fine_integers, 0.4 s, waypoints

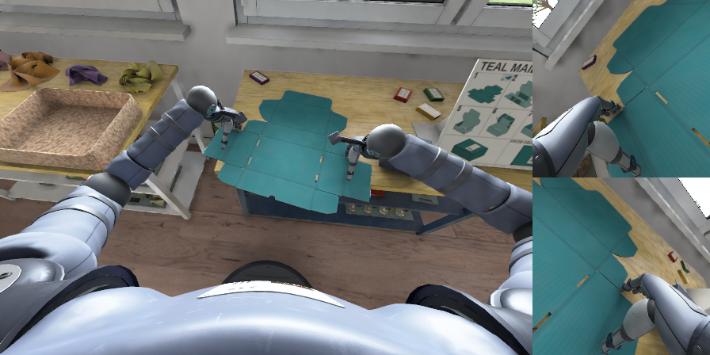R 502 -250 772, -9 -3 -100, 98 -19 -8, 96, tips 15 -12 123, 20 94 127, 4 106 126, -13 107 122, -28 104 102. L 606 158 769, -7 8 -99, -95 31 9, 96, tips 15 12 123, 21 -104 125, 4 -105 125, -12 -107 122, -28 -104 102. Base. Head 3 59. Camera 116 4 1288, 52 3 -85, 5 -100 0
50153,-24998,77155,-23935,-19826,1333,9600,1505,-1225,12300,2038,9407,12718,439,10570,12575,-1254,10669,12162,-2814,10436,10223,60611,15803,76925,18320,-25342,-1670,9600,1509,1232,12298,2103,-10389,12484,403,-10523,12521,-1250,-10690,12154,-2808,-10440,10220,0,0,0,540,10230

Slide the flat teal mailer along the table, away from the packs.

50287,-24581,76820,-23711,-20002,1455,9578,1492,-1201,12307,2142,9667,12673,442,10591,12572,-1256,10666,12164,-2815,10434,10224,60169,16381,76690,18483,-25112,-1748,9600,1510,1204,12308,2108,-10568,12423,352,-10971,12460,-1250,-10690,12154,-2808,-10440,10220,-16,0,-1,532,10225
